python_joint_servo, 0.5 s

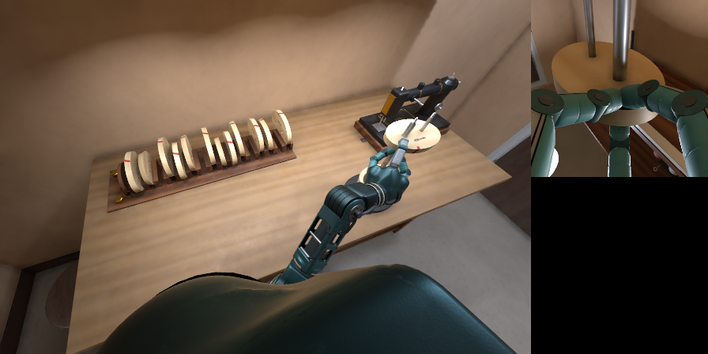R joints 74 15 121 -33 -64 -41, 199 -554 281, 36 -92 12, 80 37 47, 9, tips 0 -6 146, 7 4 148, -21 12 153. Torso joints 610. Base. Head -36 54. Camera 89 -43 695, 48 -35 -81, -59 -81 0
arm.servo_j([1.286, 0.256, 2.119, -0.577, -1.123, -0.708])
arm.gripper.move(0.009)
arm.move_thumb(0.000, -0.006, 0.146)
arm.move_index(0.007, 0.004, 0.148)
arm.move_middle(-0.021, 0.012, 0.153)
torso.move(0.610)
base.move(0.000, 0.000, 0.000)
head.move(-0.628, 0.941)

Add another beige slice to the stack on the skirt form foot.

arm.servo_j([1.286, 0.104, 1.846, -0.768, -0.786, -0.384])
arm.gripper.move(0.018)
arm.move_thumb(0.000, 0.009, 0.135)
arm.move_index(-0.019, -0.011, 0.125)
arm.move_middle(0.020, -0.011, 0.121)
